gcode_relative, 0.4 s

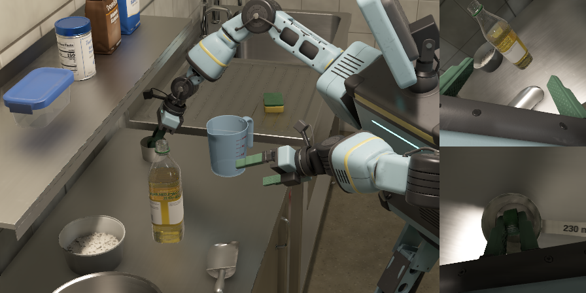R 472 -679 46, 47 -19 -86, -37 -93 0, 17. L 459 -129 225, 55 -73 -41, -70 -13 -70, 110. Camera 1235 1102 1125, -42 -76 -49, -87 50 -3

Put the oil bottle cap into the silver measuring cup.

T1 G91 G1 X-0.1 Y-0.2 Z-13.2 A0.0 B0.0 C0.0 S12.5
